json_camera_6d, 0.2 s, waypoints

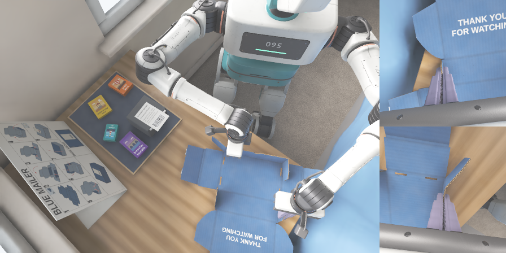R 168 88 899, 13 38 92, 21 -91 35, 2. L 316 300 818, 1 51 86, -98 -18 12, 2. Base. Camera 932, -5 -36 -93
{"right": {"position": [0.168, 0.088, 0.899], "rotation": [-0.969, -0.148, 0.196, 0.210, -0.912, 0.351], "gripper": 0.002}, "left": {"position": [0.316, 0.300, 0.818], "rotation": [-0.215, 0.839, -0.500, -0.977, -0.180, 0.118], "gripper": 0.002}, "base": [0.000, 0.000, 0.000]}

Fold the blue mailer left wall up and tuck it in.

{"right": {"position": [0.168, 0.087, 0.900], "rotation": [-0.969, -0.152, 0.195, 0.213, -0.913, 0.348], "gripper": 0.001}, "left": {"position": [0.319, 0.293, 0.816], "rotation": [-0.215, 0.752, -0.623, -0.976, -0.179, 0.120], "gripper": 0.000}, "base": [0.000, 0.000, 0.000]}
